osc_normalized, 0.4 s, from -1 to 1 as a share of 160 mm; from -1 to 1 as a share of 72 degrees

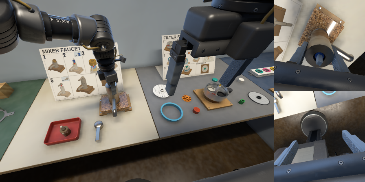R 268 -169 393, 0 0 -100, 0 -100 0, 110. L 563 26 139, 0 0 -100, -96 -29 0, 57. Base. Camera 129 -16 540, 69 -14 -71, -20 -98 0

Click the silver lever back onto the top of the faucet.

[0.000, 0.000, 0.000, 0.000, 0.000, 0.000, -1.00, 0.002, -0.001, 0.015, 0.000, 0.000, 0.000, -0.33, 0.000, 0.000, 0.000]
